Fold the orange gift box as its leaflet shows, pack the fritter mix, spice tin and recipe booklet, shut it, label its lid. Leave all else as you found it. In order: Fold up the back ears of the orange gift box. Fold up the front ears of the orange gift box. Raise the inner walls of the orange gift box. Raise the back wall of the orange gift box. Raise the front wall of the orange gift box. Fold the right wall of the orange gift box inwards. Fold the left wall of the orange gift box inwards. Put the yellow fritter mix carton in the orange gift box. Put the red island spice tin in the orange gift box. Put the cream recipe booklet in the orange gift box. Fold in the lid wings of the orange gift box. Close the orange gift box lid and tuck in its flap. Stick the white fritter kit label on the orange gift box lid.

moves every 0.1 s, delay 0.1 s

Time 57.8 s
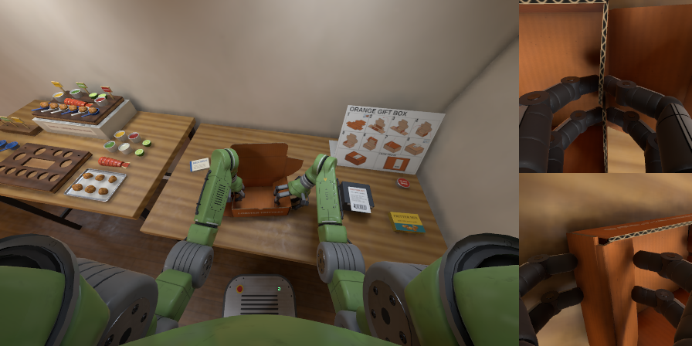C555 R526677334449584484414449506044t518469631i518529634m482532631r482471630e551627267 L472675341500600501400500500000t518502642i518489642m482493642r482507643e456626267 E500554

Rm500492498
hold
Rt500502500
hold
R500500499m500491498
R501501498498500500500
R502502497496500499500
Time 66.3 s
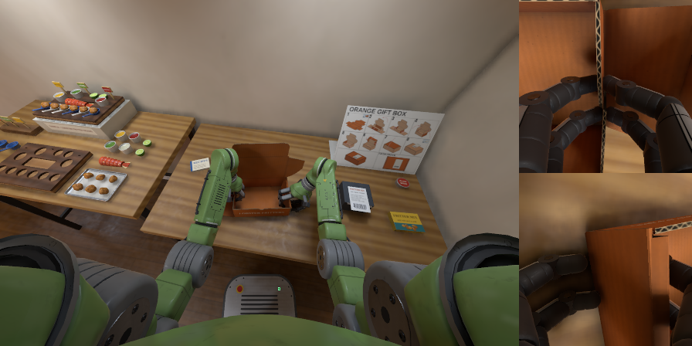C555 R530683334452585481413452509030t518477629i518523629m482522629r482487624e552628270 L472675342501600501400501500000t519502642i518489642m482492643r482506644e456626268 E500554

Rr500494505
hold
hold
hold
hold
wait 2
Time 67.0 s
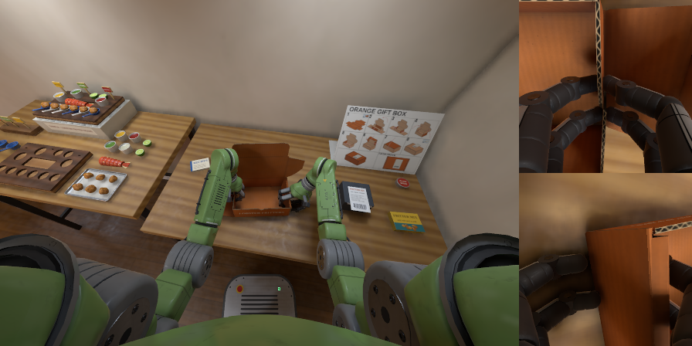C555 R530683334452585481412452509030t518477629i518523629m482522629r482487624e552628270 L472675342501600501400501500000t519502642i518489642m482492643r482506644e456626268 E500554

hold
hold
hold
hold
hold
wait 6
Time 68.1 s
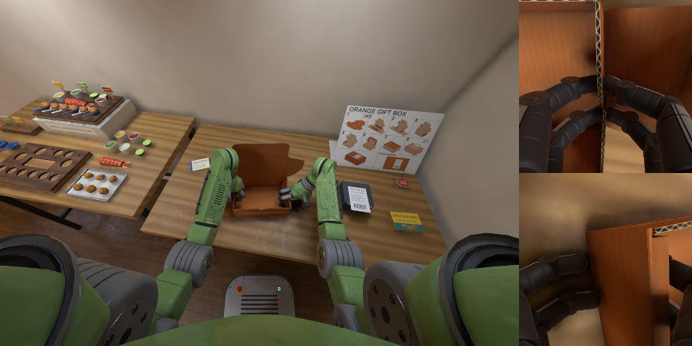C555 R530683334452585481412452509030t518477629i518523629m482522629r482488624e552628270 L472675342501600501400501500000t519502642i518489642m482492643r482506644e456626268 E500554

hold
hold
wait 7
R500514495
R501511495
R501507495
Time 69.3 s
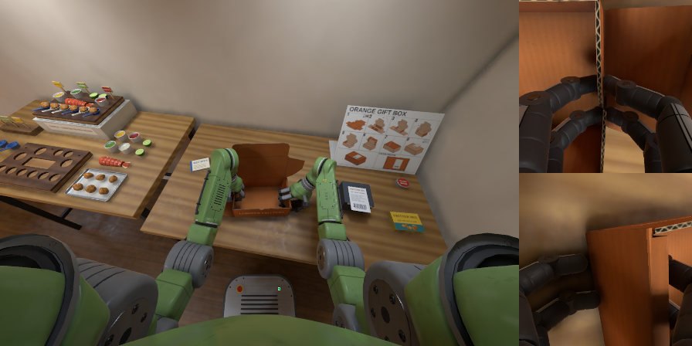C555 R530683333452585480413452509030t518477629i518523629m482522629r482487625e552627270 L472675342501600501400501500000t519502642i518489642m482492643r482506644e456626267 E500554

R501504494495500502500
R502502494
R502499495
hold
Rt500505499i500495499m500492498r500502500
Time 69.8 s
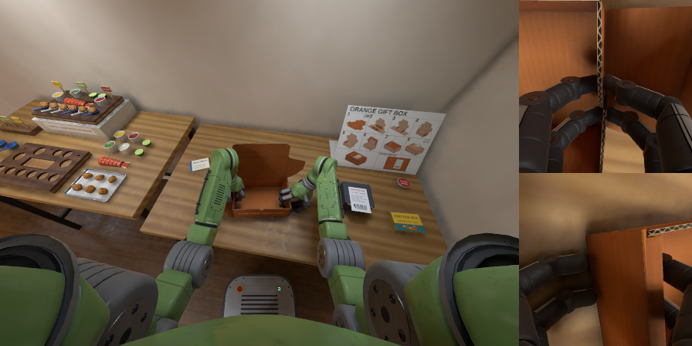C555 R530681331451584477413452510030t518477629i518523629m482521630r482483628e552626269 L472674341501600501400501500000t519502642i518489642m482492643r482506644e456626266 E500554

Rm500492498r500504499
Rt500505499i500494499m500492498r500505499
Rt500504500i500495499m500492498r500505499
Rt500504499i500495498m500492497r500506498
Ri500495498m500492497r500507497
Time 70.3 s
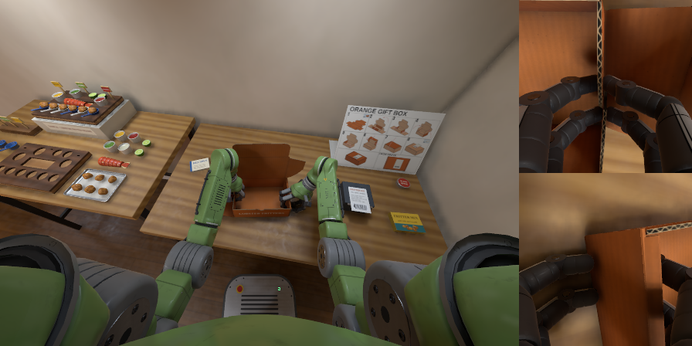C555 R530681331451584476413452510016t518484628i518516628m482515629r482485628e552626269 L472674341501600501400501500000t519502642i518489642m482492643r482506644e456626266 E500554

Rt500502499m500492497
Rt500502499i500496498m500492496r500508496
Ri500495498m500492496r500509496
Rm500492496r500510496
Rt500502499i500495497m500491496r500511495
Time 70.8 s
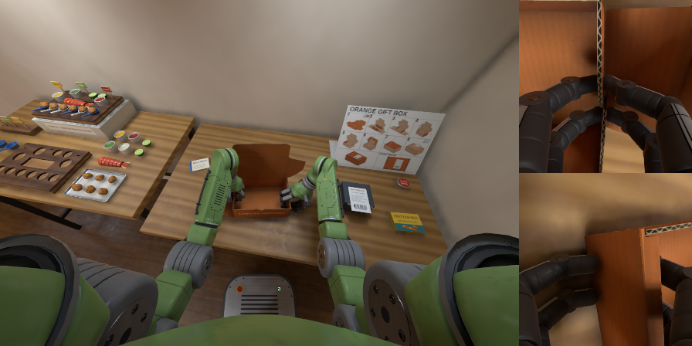C555 R530681331451584476413452510012t518486627i518514627m482513628r482485628e552626269 L472675341501600501400501500000t519502642i518489642m482492643r482506644e456626266 E500554

Rt500503499i500494497
R502505498m500490495r500512494
R502508498t500504498i500493496m500490494r500513493
R502511498i500492496m500489494
R502514498t500504498i500491495m500488493r500514493
R502516498m500487493r500514493
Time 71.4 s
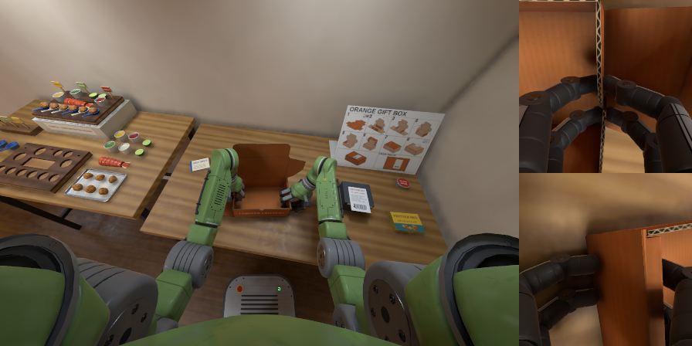C555 R530682332452585477412453509011t518487626i518514627m482513628r482486627e553627271 L472674342501600501400501500000t519502642i518489642m482492643r482506643e456626268 E500554

R502518497t500505499i500490495r500514493
R502518497t500505499i500489495m500486493r500515493
R502518497t500505499i500489494m500485492r500515493
Ri500488493m500484491r500515492
Rt500505499i500487493m500483491r500516492
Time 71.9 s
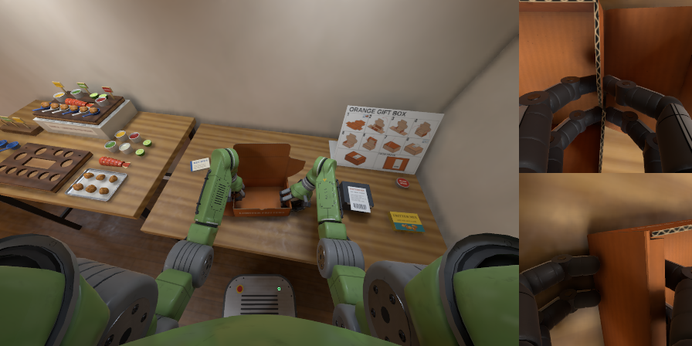C555 R531683333453586479412454509010t518488625i518514627m482513627r482488627e553627271 L472674342501600501400501500000t519502642i518489642m482491643r482506643e456626268 E500554

Rt500506498m500483490r500516491
Ri500486492m500482490r500517491
hold
R502518497t500504499i500489494m500485492r500514493
R502519497t500502500i500492496m500488494r500511495
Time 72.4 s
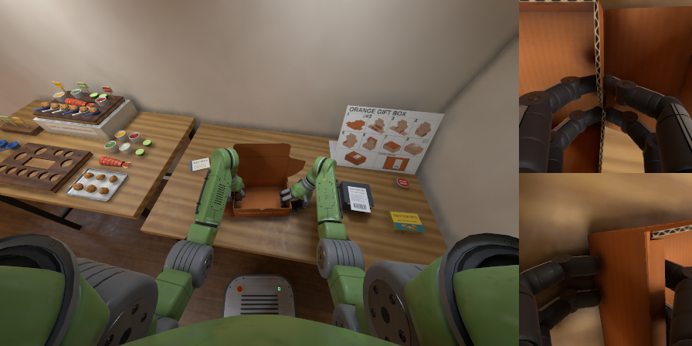C555 R531683333453586479412454508009t519489625i518514627m482513627r482488627e552627271 L472674342501600501400501500000t519502642i518489642m482491643r482506643e456626268 E500554

Rt500501501i500493497m500489495r500509496
Rt500500502i500495498m500491496r500508498
Rt500499502i500496498r500507498
Rt500499502i500496499m500492497r500506500
Ri500497499r500505500
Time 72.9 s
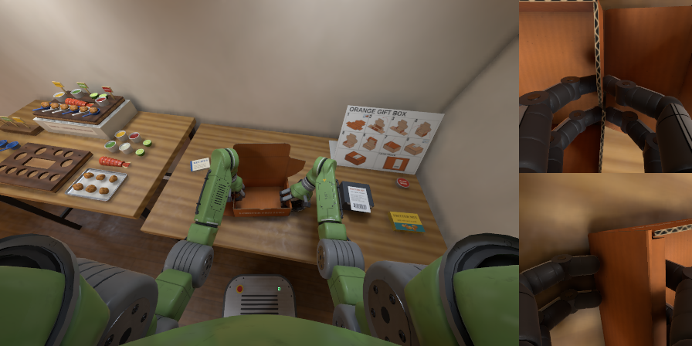C555 R531683333453586480412454508011t519488626i518515627m482514628r482488625e553627270 L472674342501600501400501500000t519502642i518489642m482491643r482506643e456626268 E500554

Rt500499501m500493497
Rm500493498
Rr500504501
Rt500497501i500501500m500496499r500501502
Rt500496502i500503501m500498500r500498503
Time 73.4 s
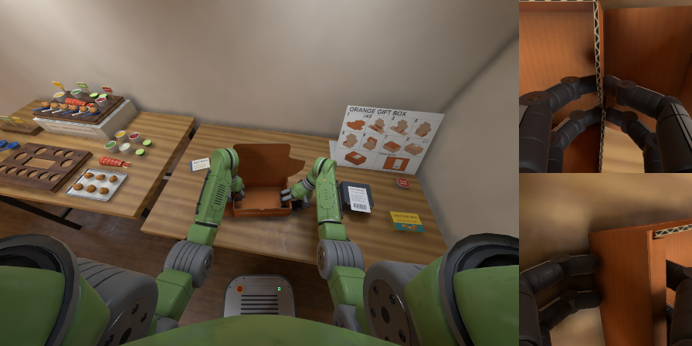C555 R531683333453586480412454508014t519486628i518516628m482516628r482489625e553628270 L472674342501600501400501500000t519502642i518489642m482491643r482506643e456626268 E500554

hold
hold
hold
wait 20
R501509496
R501500496t500497500i500503501m500499500r500494504
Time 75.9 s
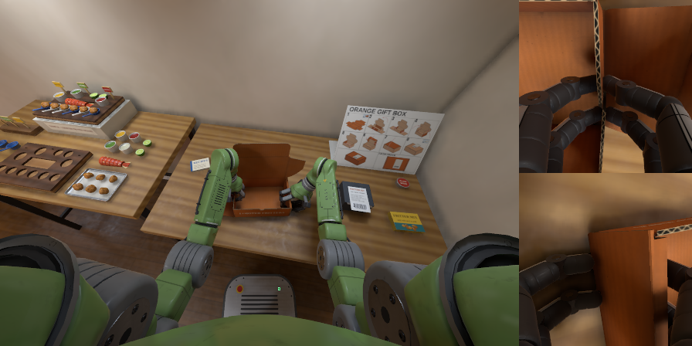C555 R531683333453586479412454508019t519483629i518517628m482518629r482489626e553627270 L472674342501600501400501500000t519502642i518489642m482491643r482506643e456626268 E500554

R500496497t500494501i500506502m500504502r500489505
R500493498t500492501i500507502m500508502r500488503
R499491497m500508502r500490502
R497491497
R498494499m500502500r500498500
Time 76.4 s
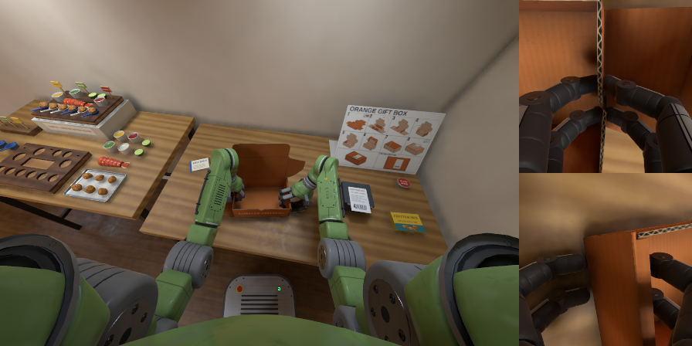C555 R530679331450584476413452511034t519475630i518524630m482525631r482475630e552626269 L472674341500600501400500500000t519502642i518489642m482492643r482506643e455626266 E500554

R499498499
hold
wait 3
R500501499
R500502499
hold
